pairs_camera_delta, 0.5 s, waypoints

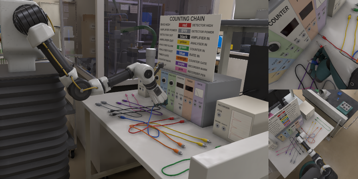R 133 64 1222, 0 46 89, 71 63 -32, 2, tips 18 34 106, 18 57 108, 6 45 62, -10 43 56, -22 42 51. Base. Camera 1266, 3 -96 -27

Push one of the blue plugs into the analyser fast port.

position x=+33 y=+26 z=+43 rotation rx=-8.0 ry=+21.2 rz=+6.9 grip=-2 thumb thumb_x=+2 thumb_y=+13 thumb_z=-6 index index_x=+3 index_y=-12 index_z=-8 middle middle_x=+0 middle_y=-1 middle_z=+1 little little_x=+1 little_y=+0 little_z=+0 | base forward=+0 left=+0 turn_left=+0.0
